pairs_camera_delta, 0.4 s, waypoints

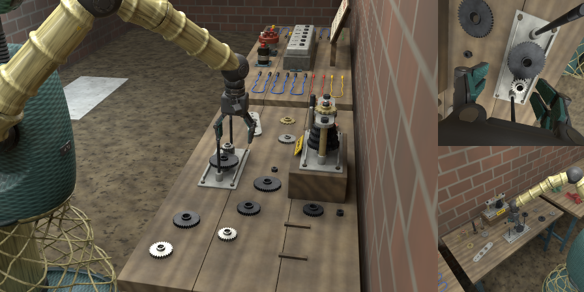R 52 -31 1570, 2 89 45, -98 -8 20, 91. Base. Camera 784, -3 -90 -44

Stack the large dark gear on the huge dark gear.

position x=+94 y=+107 z=-77 rotation rx=+0.2 ry=+0.3 rz=+0.5 | base forward=+0 left=+0 turn_left=+0.0
